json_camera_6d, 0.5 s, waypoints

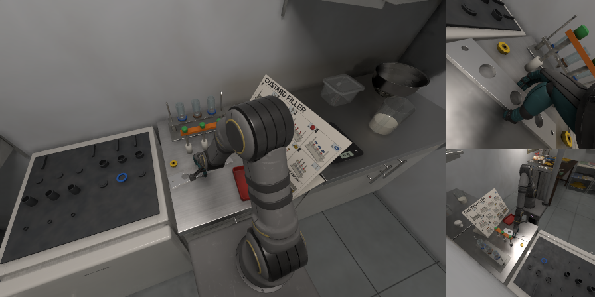R -92 83 801, 0 62 78, -48 -69 55, 59, tips 13 2 104, 20 74 105, 5 73 105. Base. Head -19 52. Camera 691, 0 -62 -78
{"arm": {"position": [-0.092, 0.083, 0.801], "rotation": [-0.879, 0.375, -0.294, -0.477, -0.688, 0.547], "gripper": 0.059, "thumb": [0.013, 0.002, 0.104], "index": [0.020, 0.074, 0.105], "middle": [0.005, 0.073, 0.105]}, "base": [0.000, 0.000, 0.000], "head": [-0.338, 0.899]}

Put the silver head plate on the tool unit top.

{"arm": {"position": [-0.092, 0.083, 0.801], "rotation": [-0.879, 0.375, -0.295, -0.477, -0.687, 0.548], "gripper": 0.076, "thumb": [0.013, -0.005, 0.105], "index": [0.020, 0.083, 0.106], "middle": [0.005, 0.084, 0.105]}, "base": [0.000, 0.000, -0.001], "head": [-0.338, 0.899]}
